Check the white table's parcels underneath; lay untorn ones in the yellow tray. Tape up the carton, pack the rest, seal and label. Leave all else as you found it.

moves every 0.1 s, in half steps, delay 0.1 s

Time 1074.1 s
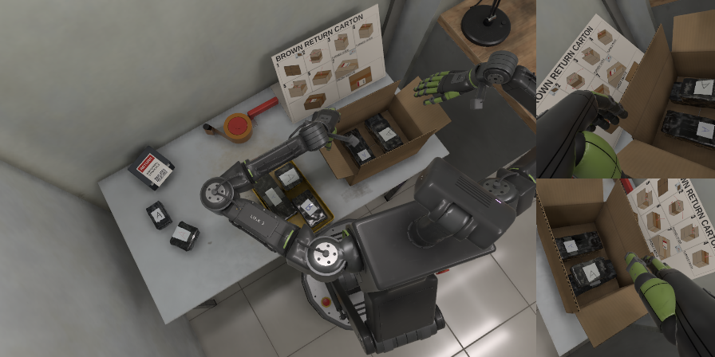C573 R623790389525596486416529546029t555604574i527643596m505653601r483645597l460623585e690767352 L532802374514599497477500403082t515502624i521405626m504405626r487405622l473405607e456764315

L378508463499448502500e456494402
L378512463499448502500e464498400
L378512463500448500500e472494398
L378514463499448502500e482490405
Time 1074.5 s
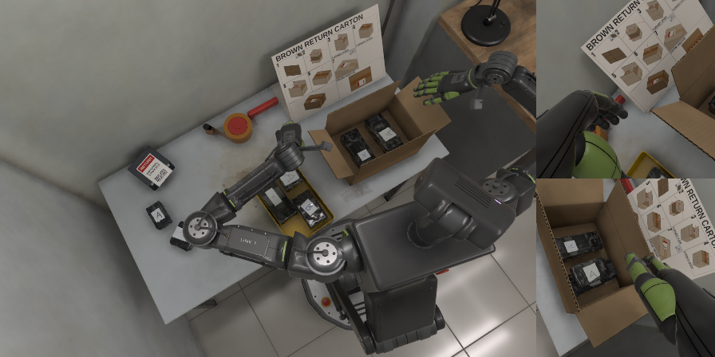C573 R622790389525596486416529546029t555604574i527643596m505653601r483645597l460623585e690768352 L506804367514599503517501401082t515502624i521405626m504405626r487405622l473405607e446763293

L381514462497448501500
L382514463499448502500
L381514465499448502500
L381514465499448502500
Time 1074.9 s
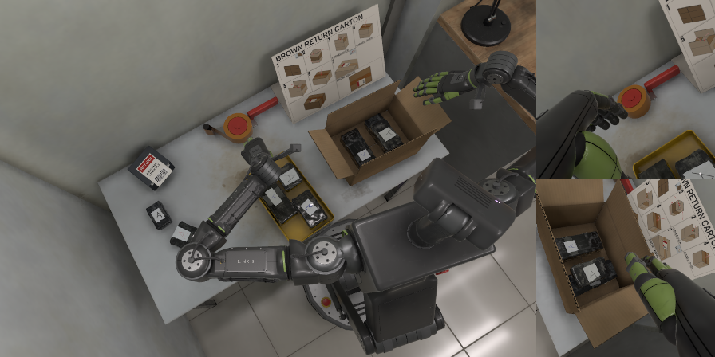C573 R622790389526596486416529546029t555604574i527643596m505653601r483645597l460623585e690767352 L479808359512599508554500416082t515502624i521405626m504405626r487405622l473405607e443760272

L382514463500448500500
L382516463500448500500
L382522463499448502500
L387530463499450502500
